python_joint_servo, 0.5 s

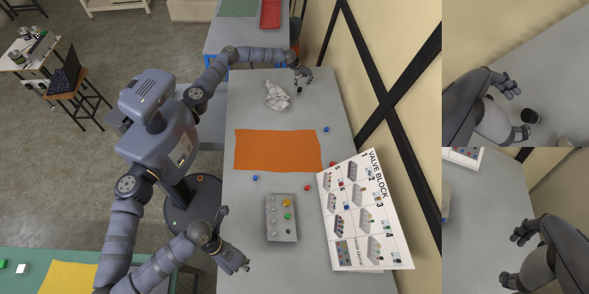R joints 95 69 -87 132 61 -84 73, 469 -259 1040, 0 -1 -100, 99 -16 0, 50, tips 15 14 124, 24 79 125, 7 79 125, -10 40 66, -22 39 60. L joints 77 92 -88 65 90 -43 9, 441 754 944, 0 0 -100, -84 -55 0, 49, tips 15 -15 124, 24 -79 126, 6 -79 125, -10 -40 66, -21 -40 59. Torso joints 692. Base. Camera 535 -314 1919, -30 43 -85, 89 44 -10
right.servo_j([1.666, 1.197, -1.515, 2.304, 1.071, -1.462, 1.277])
right.gripper.move(0.050)
right.move_thumb(0.015, 0.014, 0.124)
right.move_index(0.024, 0.079, 0.125)
right.move_middle(0.007, 0.079, 0.125)
right.move_ring(-0.010, 0.040, 0.066)
right.move_little(-0.022, 0.039, 0.060)
left.servo_j([1.342, 1.601, -1.536, 1.143, 1.567, -0.756, 0.160])
left.gripper.move(0.049)
left.move_thumb(0.015, -0.015, 0.124)
left.move_index(0.024, -0.079, 0.126)
left.move_middle(0.006, -0.079, 0.125)
left.move_ring(-0.010, -0.040, 0.066)
left.move_little(-0.021, -0.040, 0.059)
torso.move(0.692)
base.move(0.000, 0.000, 0.000)

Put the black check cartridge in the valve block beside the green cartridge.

right.servo_j([1.666, 1.198, -1.515, 2.304, 1.071, -1.461, 1.276])
right.move_thumb(0.015, 0.015, 0.124)
right.move_index(0.024, 0.080, 0.125)
right.move_little(-0.021, 0.039, 0.060)
left.servo_j([1.251, 1.565, -1.604, 1.092, 1.664, -0.613, 0.126])
left.gripper.move(0.037)
left.move_thumb(0.015, -0.021, 0.124)
left.move_index(0.024, -0.073, 0.126)
left.move_middle(0.006, -0.073, 0.125)
left.move_ring(-0.010, -0.041, 0.066)
